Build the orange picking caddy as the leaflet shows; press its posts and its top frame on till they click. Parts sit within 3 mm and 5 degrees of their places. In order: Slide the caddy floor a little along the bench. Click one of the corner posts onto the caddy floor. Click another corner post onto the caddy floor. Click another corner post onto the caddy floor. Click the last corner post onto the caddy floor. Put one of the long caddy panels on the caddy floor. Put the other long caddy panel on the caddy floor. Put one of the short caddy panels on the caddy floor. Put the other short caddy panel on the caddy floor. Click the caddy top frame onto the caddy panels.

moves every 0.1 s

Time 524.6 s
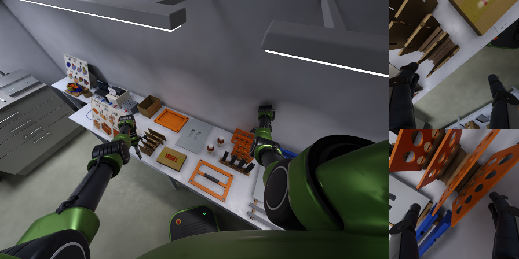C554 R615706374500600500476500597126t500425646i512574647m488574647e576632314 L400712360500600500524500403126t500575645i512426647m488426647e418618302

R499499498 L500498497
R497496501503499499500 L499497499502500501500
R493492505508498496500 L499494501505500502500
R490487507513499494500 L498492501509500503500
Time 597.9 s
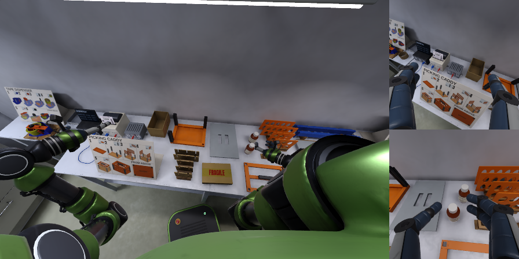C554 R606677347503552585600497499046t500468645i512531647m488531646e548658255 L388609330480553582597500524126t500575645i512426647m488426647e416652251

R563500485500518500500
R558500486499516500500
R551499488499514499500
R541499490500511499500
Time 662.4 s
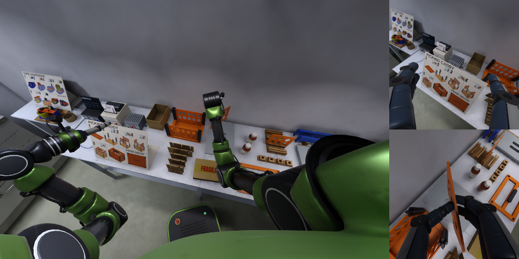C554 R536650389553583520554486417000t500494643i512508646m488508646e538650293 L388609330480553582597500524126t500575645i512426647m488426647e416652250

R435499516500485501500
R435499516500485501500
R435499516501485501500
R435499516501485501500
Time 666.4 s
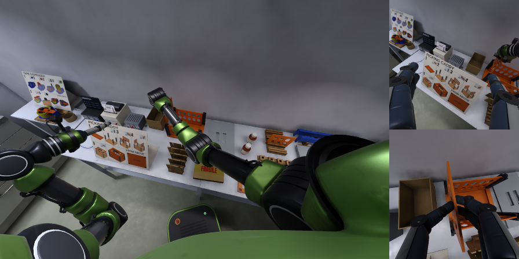C554 R451660413530582549593485468000t500493644i512508645m488508646e504624312 L388609330480553582597500524126t500575645i512426647m488426647e417652250

R502527499501500500500
R502536499
R502544499
R501547498
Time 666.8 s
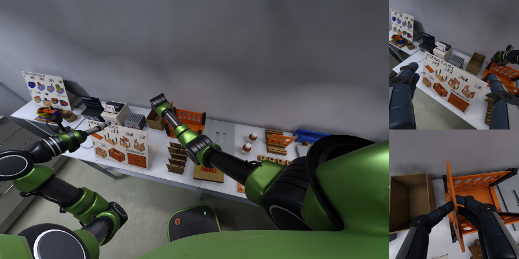C554 R452672413530581549593485467000t500493644i512508645m488507646e505625311 L388609330480553582597500524126t500575645i512426647m488426647e417652250

R501547498
R501539498
R502531499
R502521499
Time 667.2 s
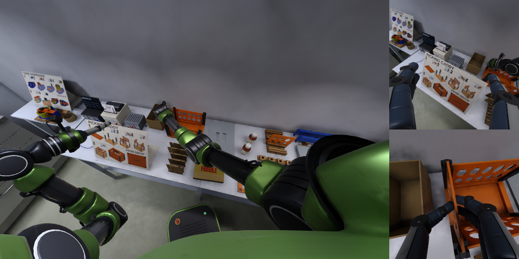C554 R451687413531581549593485467000t500493644i512508645m488508646e504624312 L388609330480553582597500524126t500575645i512426647m488426647e417652250

R502514499
R501508499t500527483m500473483
R501505498
hold
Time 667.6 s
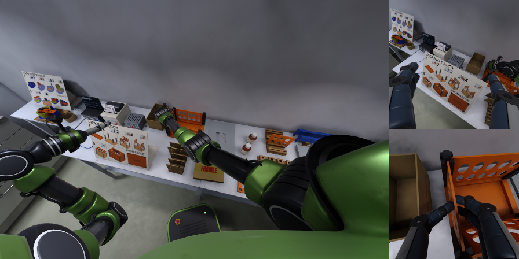C554 R451691413530581550593485467000t500493644i512508645m488507645e503623313 L388609330480553582597500524126t500575645i512426647m488426647e417652250

hold
R502499499
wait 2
Rt500521488i500479488m500479488
Rt500508497i500492497m500492497
Rt500499500i500501500m500501500
Rt500498500i500502500m500502500
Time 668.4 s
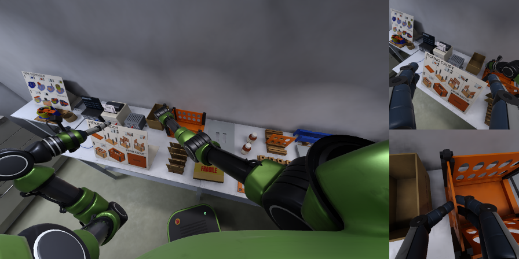C554 R451691413530581550593485468001t500491644i512509646m488509646e503622313 L388609330480553582597500524126t500575645i512426647m488426647e417652250

Rt500497500i500503500m500503500
Rt500496500i500504500m500504500
Rt500486500i500512500m500513500
Rt500487501
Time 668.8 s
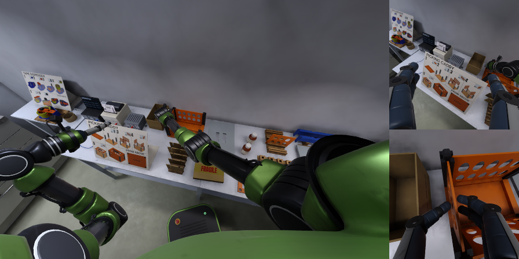C554 R451691413530581550593485468016t500483644i512516646m488517646e503622313 L388609330480553582597500524126t500575645i512426647m488426647e417652250

hold
Ri500505501m500504501
hold
hold
R501498499
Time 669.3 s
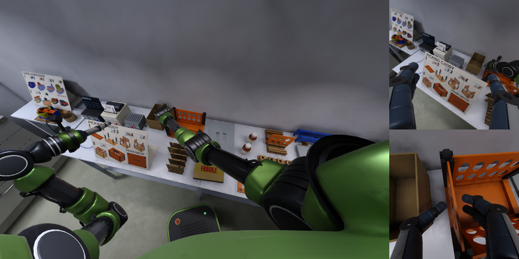C554 R451691413530581550593485468029t500476645i512523647m488523647e503622313 L388609330480553582597500524126t500575645i512426647m488426647e417652250

R502490499
R502479498
R502466498
R505458498500501500500
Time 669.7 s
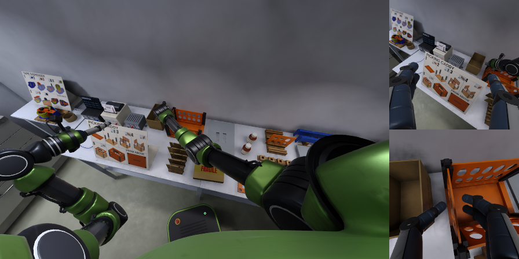C554 R452684413530581550593485468029t500476645i512523647m488523647e505625312 L388609330480553582597500524126t500575645i512426647m488426647e417652250

R517456496500504500500
R533460493500507499500
R550474490500511499500
R561487488500513499500
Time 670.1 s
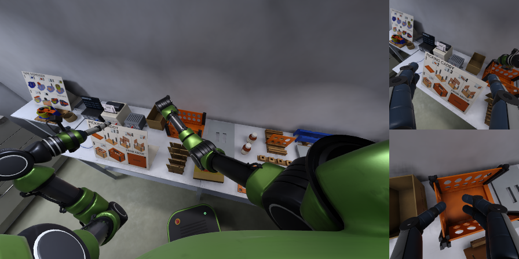C554 R463672411534581547590485460029t500476645i512523647m488523647e510631308 L388609330480553582597500524126t500575645i512426647m488426647e417652250

R566496486501515499500
R568499486501515499500
R567500486501516498500
R568500487501515498500
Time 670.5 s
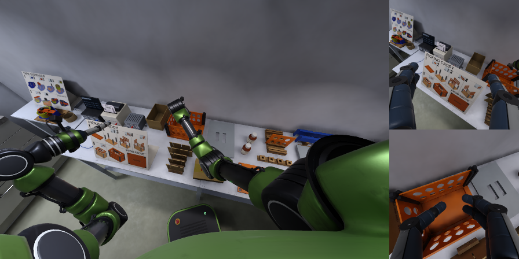C554 R486671406543581541582485444029t500476645i512523647m488523647e520641301 L388609330480553582597500524126t500575645i512426647m488426647e416652250

R567500487501515498500
R567500486500515499500
R567500486500515499500
R568500487500516499500
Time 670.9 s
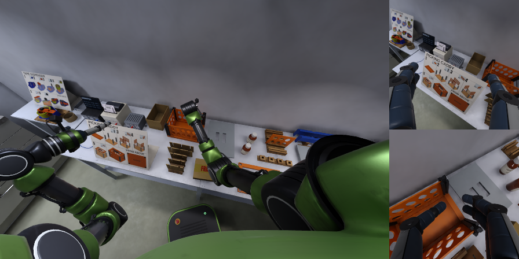C554 R509671401550580533570485431029t500476645i512523647m488523647e529647296 L388609330480553582597500524126t500575645i512426647m488426647e416652250

R567500487501515498500
R567499487501515498500
R567500486501515498500
R567500486501515499500
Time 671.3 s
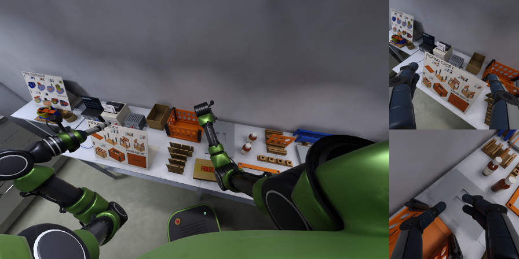C554 R533671396557579524556484419029t500476645i512523647m488523647e536650291 L388609330480553582597500524126t500575645i512426647m488426647e416652250

R567499487501515499500
R567499487501515499500
R567500486500515498500
R566500486500515498500
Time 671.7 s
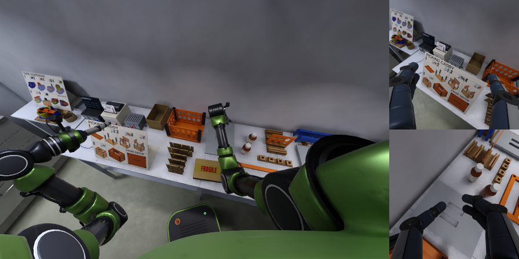C554 R556671392561578514541485410029t500476645i512523647m488523647e543653287 L388609330480553582597500524126t500575645i512426647m488426647e416652250

R566499486501515499500
R566499487501515499500
R567499487501515499500
R567499487501515498500
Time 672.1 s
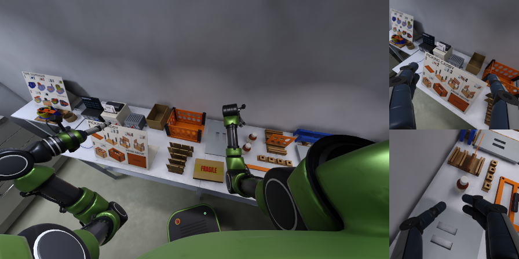C554 R579671387563578504524485404029t500476645i512523647m488523647e548653286 L388609330480553582597500524126t500575645i512426647m488426647e416652250

R567499487501514498500
R566499487501514499500
R566499486501514499500
R567499486501515499500
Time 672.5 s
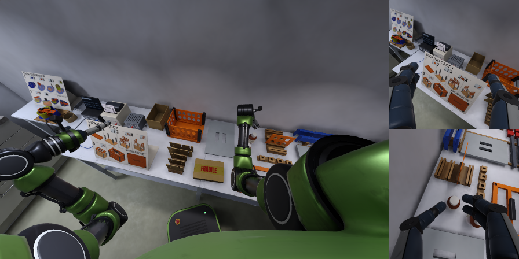C554 R602671382563577493507486401029t500476645i512523647m488523647e553653287 L388609330480553582597500524126t500575645i512426647m488426647e416652250

R567500486501515498500
R567500487501515499500
R566499487501515499500
R566499487501514499500
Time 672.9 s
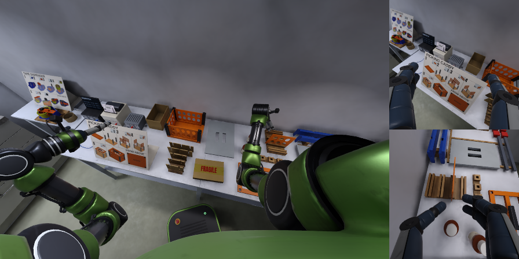C554 R625671378562577482488487402029t500476645i512523647m488523647e560651291 L388609330480553582597500524126t500575645i512426647m488426647e416652250

R566500486501514498500
R564502486501514499500
R555510488501512499500
R544518490500510499500
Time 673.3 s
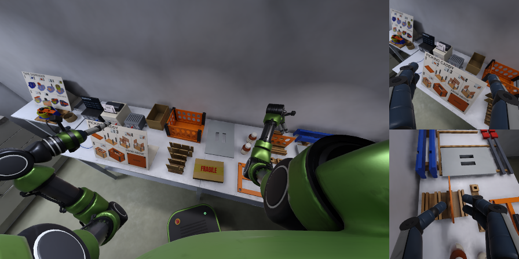C554 R647674373559576473472488405029t500476645i512523647m488523647e569647296 L388609330480553582597500524126t500575645i512426647m488426647e416652250

R528524493500506499500
R515524496
R505519498
R501513499
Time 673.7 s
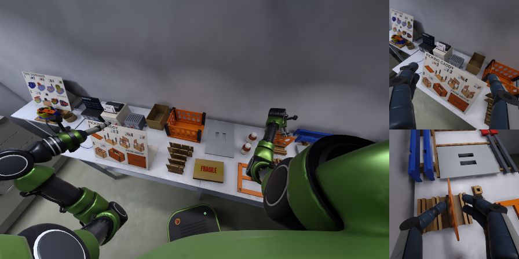C554 R652682372558576470468487406029t500476645i512523647m488523647e572645297 L388609330480553582597500524126t500575645i512426647m488426647e416652250

R499508499
R500505499
hold
hold
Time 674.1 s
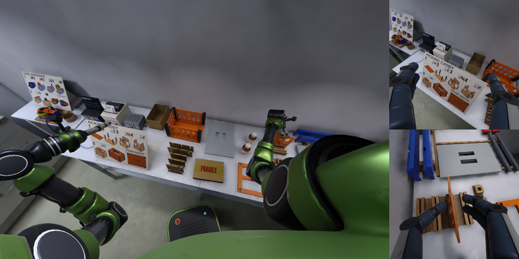C554 R652684372558576471469488406029t500476645i512523647m488523647e572646296 L388609330480553582597500524126t500575645i512426647m488426647e416652250

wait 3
R498499499
R497499499
hold
hold
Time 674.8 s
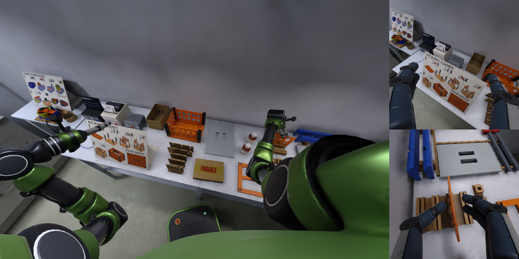C554 R652684372559576471469488406029t500476645i512523647m488523647e572646296 L388609330480553582597500524126t500575645i512426647m488426647e416652250

hold
R500507498t500503501i500496500m500496500
R500516498501501500500t500504501i500494500m500494500
R500522498t500505500
